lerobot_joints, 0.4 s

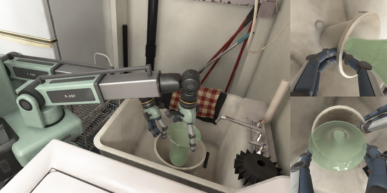R joints 60 104 189 2 -101 -117, 355 -694 874, 6 -3 -100, 55 84 0, 125, tips 0 -76 145, 12 67 146, -12 66 146. L joints -63 91 273 18 -62 145, 361 -584 780, -2 -56 -83, -5 -83 56, 6, tips 0 11 145, 12 -11 146, -12 -11 146. Torso joints 460. Camera -193 -947 1455, 62 53 -58, 67 -75 3
{"right_j1.pos": 60.4, "right_j2.pos": 104.2, "right_j3.pos": 189.5, "right_j4.pos": 1.8, "right_j5.pos": -100.9, "right_j6.pos": -116.8, "right_grip.pos": 99, "right_thumb_x.pos": 0.0, "right_thumb_y.pos": -75.7, "right_thumb_z.pos": 144.9, "right_index_x.pos": 11.5, "right_index_y.pos": 67.2, "right_index_z.pos": 145.8, "right_middle_x.pos": -11.5, "right_middle_y.pos": 66.5, "right_middle_z.pos": 146.5, "left_j1.pos": -62.9, "left_j2.pos": 91.1, "left_j3.pos": 272.9, "left_j4.pos": 17.8, "left_j5.pos": -61.9, "left_j6.pos": 145.5, "left_grip.pos": 4, "left_thumb_x.pos": 0.0, "left_thumb_y.pos": 11.4, "left_thumb_z.pos": 145.2, "left_index_x.pos": 11.5, "left_index_y.pos": -11.3, "left_index_z.pos": 146.4, "left_middle_x.pos": -11.5, "left_middle_y.pos": -11.4, "left_middle_z.pos": 146.4, "t1.pos": 460.3}

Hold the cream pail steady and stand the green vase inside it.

{"right_j1.pos": 60.4, "right_j2.pos": 96.7, "right_j3.pos": 174.5, "right_j4.pos": 1.7, "right_j5.pos": -93.2, "right_j6.pos": -117.0, "right_grip.pos": 87, "right_thumb_x.pos": 0.0, "right_thumb_y.pos": -64.6, "right_thumb_z.pos": 148.6, "right_index_x.pos": 11.5, "right_index_y.pos": 62.4, "right_index_z.pos": 147.0, "right_middle_x.pos": -11.5, "right_middle_y.pos": 55.7, "right_middle_z.pos": 148.8, "left_j1.pos": -62.9, "left_j2.pos": 91.1, "left_j3.pos": 272.3, "left_j4.pos": 18.0, "left_j5.pos": -61.7, "left_j6.pos": 145.4, "left_grip.pos": 0, "left_thumb_x.pos": 0.0, "left_thumb_y.pos": 0.8, "left_thumb_z.pos": 140.6, "left_index_x.pos": 11.5, "left_index_y.pos": -3.2, "left_index_z.pos": 143.1, "left_middle_x.pos": -11.5, "left_middle_y.pos": -3.4, "left_middle_z.pos": 143.5, "t1.pos": 460.4}
